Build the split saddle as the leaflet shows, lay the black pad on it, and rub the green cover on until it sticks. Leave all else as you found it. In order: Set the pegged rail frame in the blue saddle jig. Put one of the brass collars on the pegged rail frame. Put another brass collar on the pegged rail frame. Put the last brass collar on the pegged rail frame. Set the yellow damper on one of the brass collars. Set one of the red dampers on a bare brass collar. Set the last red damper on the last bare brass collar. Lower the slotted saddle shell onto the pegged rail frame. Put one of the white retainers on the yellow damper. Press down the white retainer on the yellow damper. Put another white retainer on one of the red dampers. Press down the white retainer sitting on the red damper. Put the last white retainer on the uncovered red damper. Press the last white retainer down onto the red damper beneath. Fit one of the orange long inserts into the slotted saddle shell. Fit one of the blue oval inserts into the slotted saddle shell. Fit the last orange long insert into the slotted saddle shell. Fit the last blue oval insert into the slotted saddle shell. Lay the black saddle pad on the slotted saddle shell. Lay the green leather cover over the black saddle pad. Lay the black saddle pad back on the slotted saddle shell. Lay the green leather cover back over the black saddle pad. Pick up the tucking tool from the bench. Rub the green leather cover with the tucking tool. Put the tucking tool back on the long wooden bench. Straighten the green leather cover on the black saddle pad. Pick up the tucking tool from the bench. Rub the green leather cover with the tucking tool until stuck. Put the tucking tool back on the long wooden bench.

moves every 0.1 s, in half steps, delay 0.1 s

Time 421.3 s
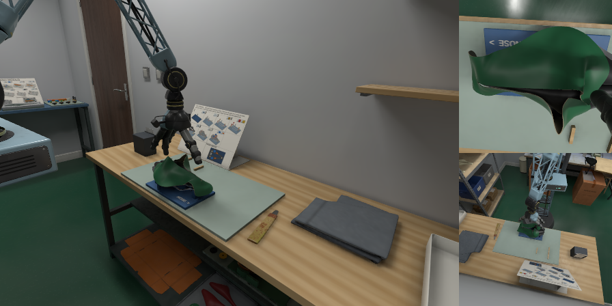C521 R456587460503600497425504566152t500388663i530622659m500578678r470621660e397421439

R495532504r500503498e513520520
R496526502
R496518502
R497514501
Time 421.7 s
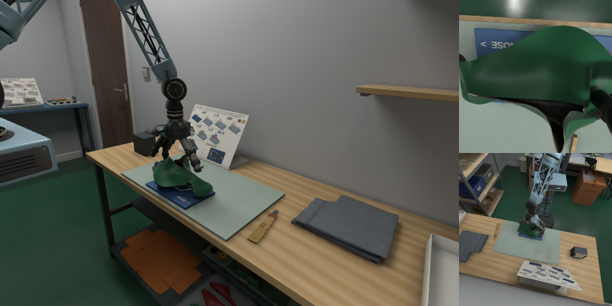C521 R455594461503600497425504566152t500388663i530624657m500578678r470625657e400424443

hold
hold
hold
hold
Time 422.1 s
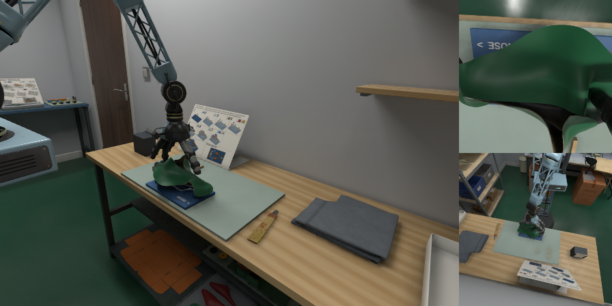C521 R454595461503600497425504566152t500388663i530624657m500578678r470625657e400424443

R499502502
R499504502
hold
hold
hold
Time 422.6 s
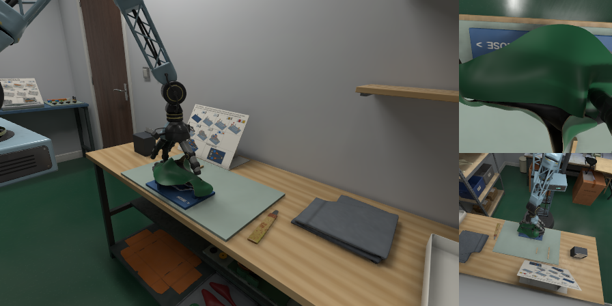C521 R454595462503600498425504566152t500388663i530624657m500577678r470625657e401425443

R498504499
hold
hold
hold
R494502501
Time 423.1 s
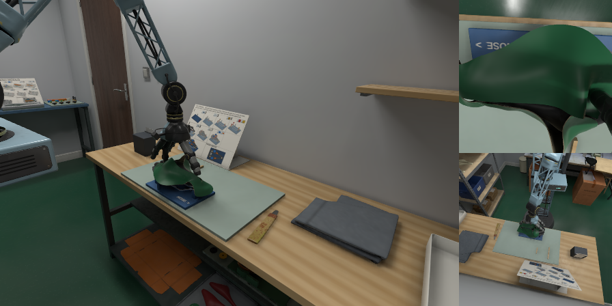C521 R454596461503600498425504566152t500388663i530624657m500577678r470625657e401425443

R491502504
R488500504
R486500503
R485502502
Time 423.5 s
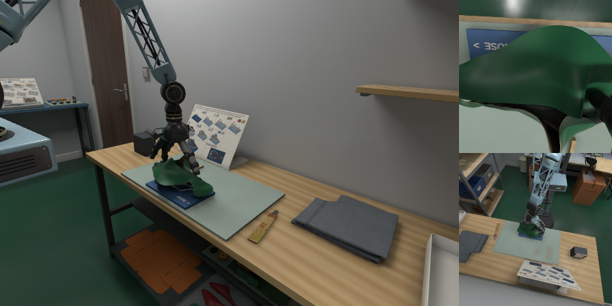C521 R453595462503600498425504566152t500388663i530624657m500575679r470625657e400424443

R485502502
R489502502
hold
hold
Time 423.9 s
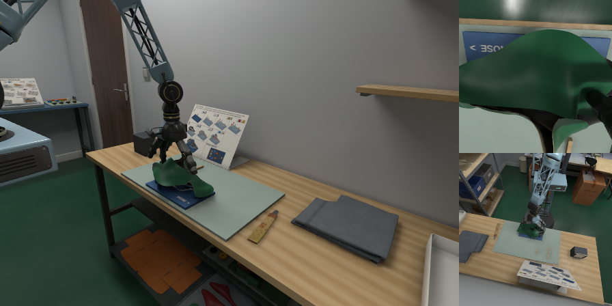C521 R451595463503600498425503566152t500388663i530624657m500573679r470625657e399424443

hold
R494504501
hold
hold
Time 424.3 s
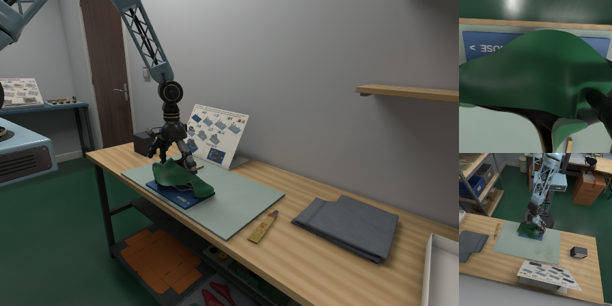C521 R451595463503600498425503566152t500388663i530624657m500573679r470625657e399424443

hold
hold
hold
hold
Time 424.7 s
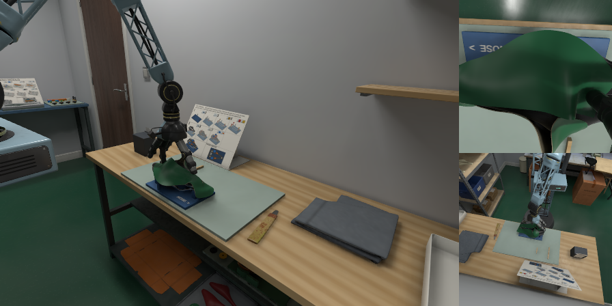C521 R451595463503600498425503566152t500388663i530624657m500573679r470625657e399424443

hold
R502504497
R506504494
R510504492
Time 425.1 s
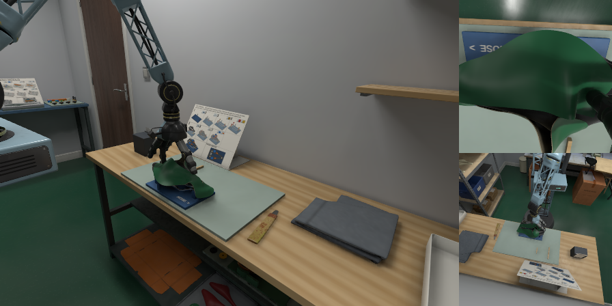C521 R452595462503600498425503566152t500388663i530624657m500574679r470625657e400424443

R511502490
R511502490
R511502490
R509502494
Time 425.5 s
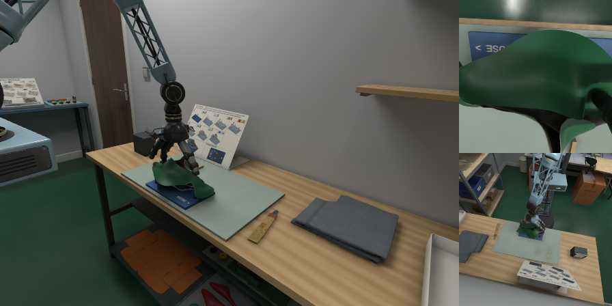C521 R454595460503600498425503566152t500388663i530624657m500580678r470625657e402424442

R508502495
hold
hold
hold
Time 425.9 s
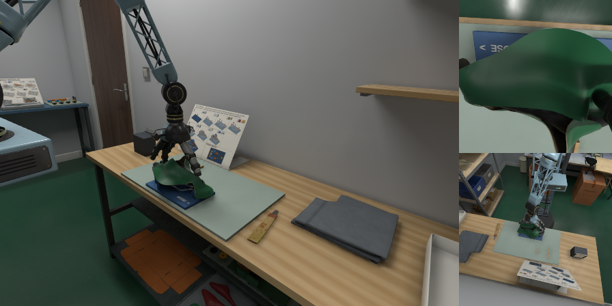C521 R455596460503600498425504566152t500388663i530624657m500581677r470625657e402424442

R500494500
R500486500
R496478502
R495470504e470484495
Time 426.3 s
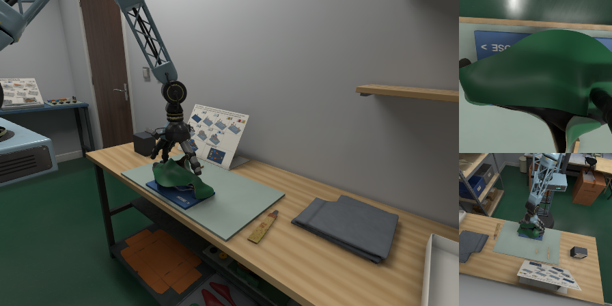C521 R455594459503600497425504566152t500388663i530624657m500579678r470625657e400423441

R494452506
R494438506
R503436499504500505500
R516442494509500513500
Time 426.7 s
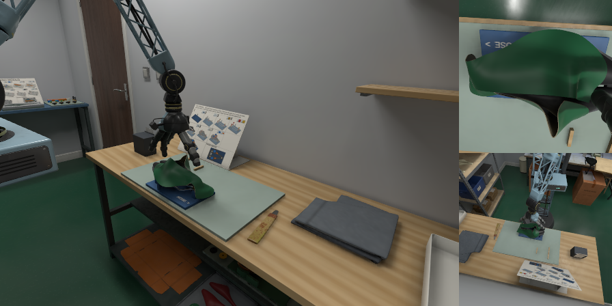C521 R454583461503600498424504565152t500388663i530624657m500579678r470625657e393416435

R534448479510500514500
R543454470509500513500e528482452
R527472479e517492473
R511490493502500504500e507498493
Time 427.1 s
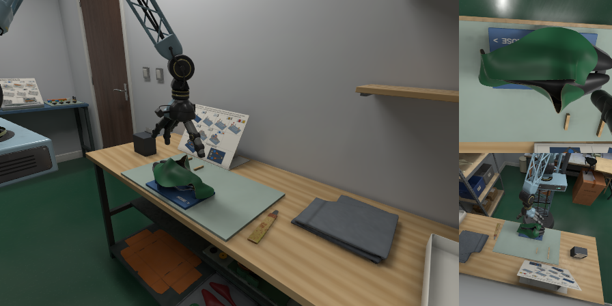C521 R460572456495600505425493565152t500388663i530624657m500579678r470625657e398412425

Re502500501
hold
Rt500513508m500504500
Rt500520512
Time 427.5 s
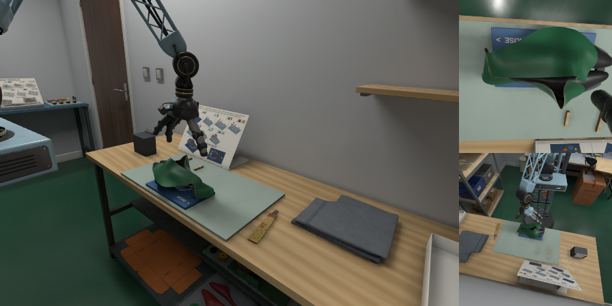C521 R461572456494600505425492565152t500388664i530624657m500579678r470625657e399412425

Rt500524513
Rt500525511
Rt500526510
Rt500526508
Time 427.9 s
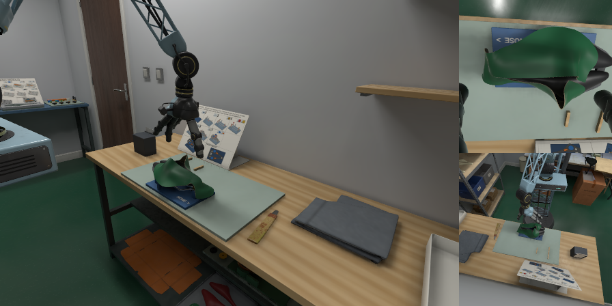C521 R461572456494600505425492565145t500415678i530624657m500583678r470625657e399412425

Rt500521505
Rt500514503
Rt500510501
Rt500508500
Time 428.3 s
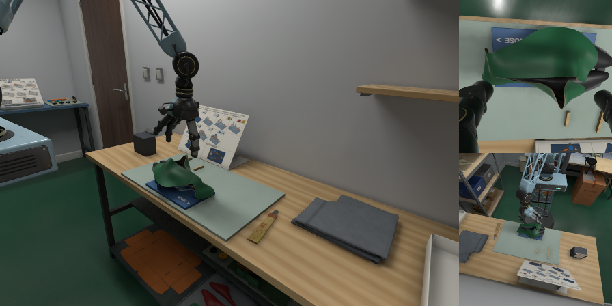C521 R461572456494600505425492565122t500437684i530624657m500583678r470625657e399412425

Rt500507500
Rt500507499
Rt500507499
R499502502t500507499
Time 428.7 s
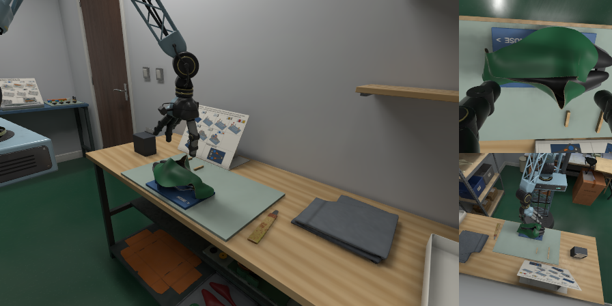C521 R461572456494600505425492565113t500446684i530624657m500583678r470625657e399412425

R494504513498504499500t500507498
R489504524498506496500t500508498
R485506531498506496500t500508498
R485506531498506499500t500509497
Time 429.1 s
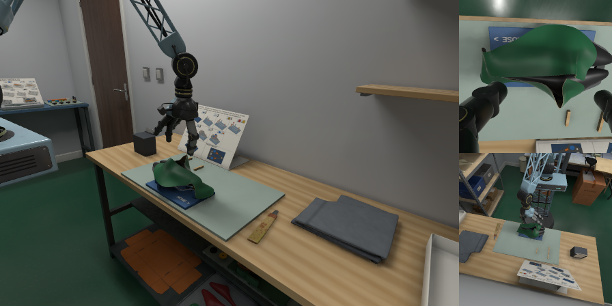C521 R459572459495600504426494567104t500455682i530624657m500583678r470625657e396413428

R485508531498506499500t500509497
R486508534498508496500t500509497
R485512531498508496500t500509496
R487518527498506496500t500507496
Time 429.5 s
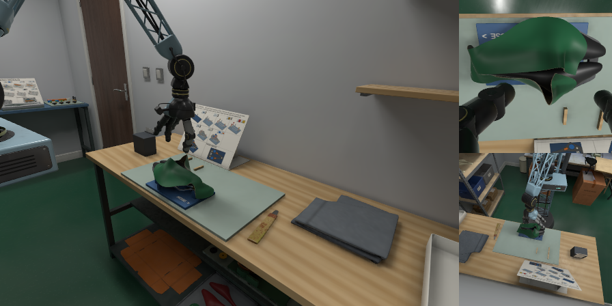C521 R456574466497600503430496571094t500465679i530624657m500583678r470625657e393415433

R491522525497506498500
R491526522498506499500t500502499
R491530518498506499500
R494532513499506497500
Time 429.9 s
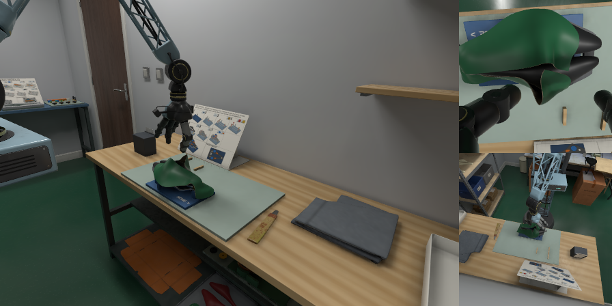C521 R454580472498600501434498575089t500471676i530624657m500583678r470625657e393419439

R495530511498506496500
R495526511497506498500e493520529
R498516506e495512518
Re498504506
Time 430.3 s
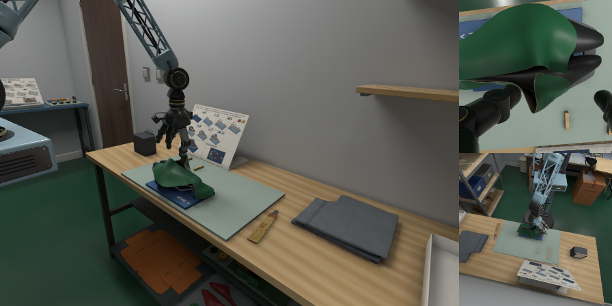C521 R453586474500600499437501578089t500471676i530624657m500583678r470625657e392423445

hold
hold
hold
hold
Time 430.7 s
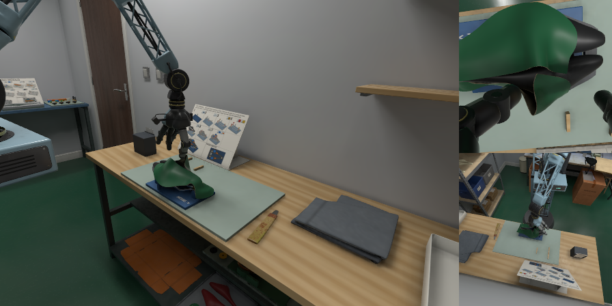C521 R453586474500600499437501578089t500471676i530624657m500583678r470625657e392423445

R499516502
R497532505
R498538503
R499534502
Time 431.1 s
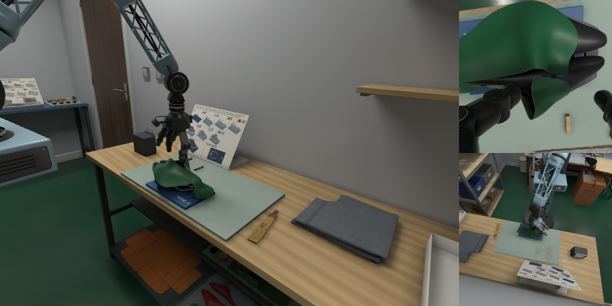C521 R453590475500600499437501578089t500471676i530624657m500583678r470625657e394426447

R497526501
R498520503
R496510510
R496502514
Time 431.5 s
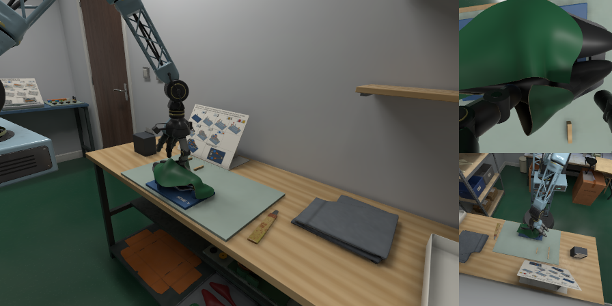C521 R452596475500600499437501578089t500471676i530624657m500583678r470625657e397429450

R494496520
R493496522
R493496519
R493494515
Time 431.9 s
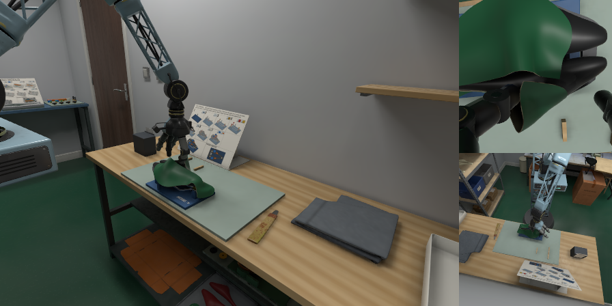C521 R451595480500600499437501578089t500471676i530624657m500583678r470625657e394429451

R495490511e483496504
R495488508
R497492505
hold
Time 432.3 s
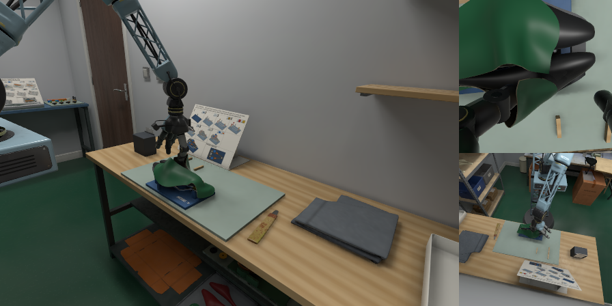C521 R450593482500600499437501578089t500471676i530624657m500583678r470625657e392428451

hold
hold
Rt500511500m500494500
Rm500483504
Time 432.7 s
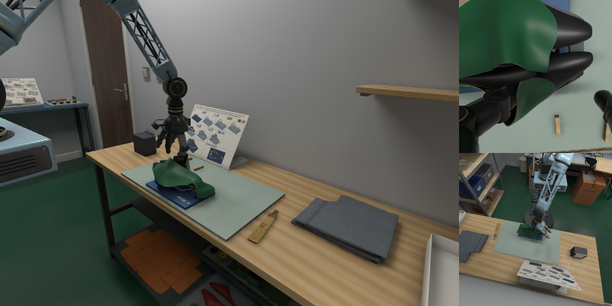C521 R450593482500600499437501578085t500473676i530624657m500581678r470625657e392428451

Rm500483503
Rt500504500m500483503
Rm500483502
Rm500483501
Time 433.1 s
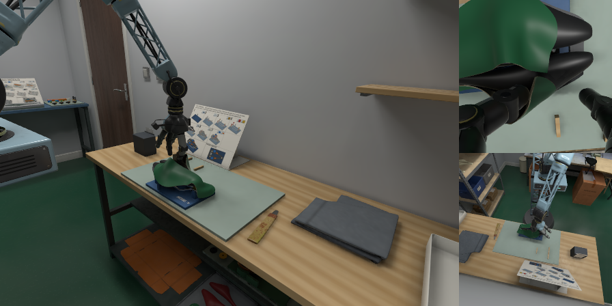C521 R450593482500600499437501578055t500481676i530624657m500560682r470625657e392428451

Rm500483500
Rm500483499
Rm500484499
Rm500486499
